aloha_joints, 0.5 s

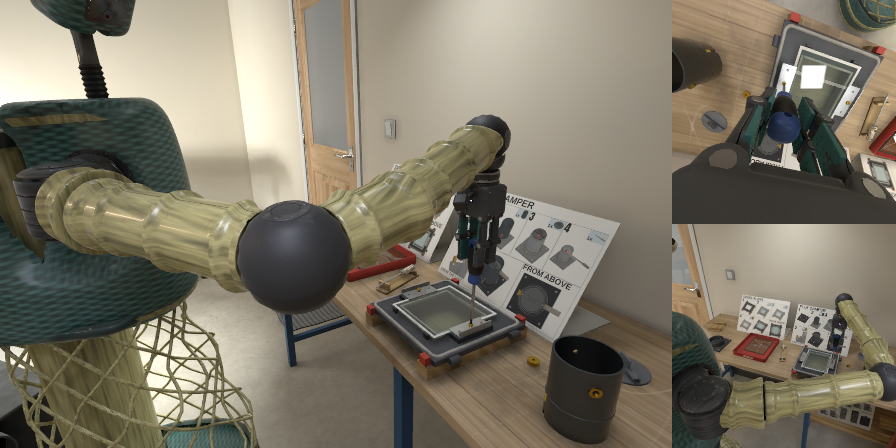R joints 89 41 98 90 -91 -97 -154, 829 -199 240, 0 0 -100, -38 92 0, 31. Torso joints 665. Base. Camera 518 -896 568, 3 94 -33, 100 -6 -6
[1.549, 0.712, 1.715, 1.566, -1.586, -1.696, -2.681, 0.28, 0.665, 0.000, 0.000, 0.000]

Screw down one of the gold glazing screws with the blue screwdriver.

[1.536, 0.710, 1.730, 1.563, -1.593, -1.702, -1.816, 0.19, 0.663, 0.000, 0.000, 0.000]
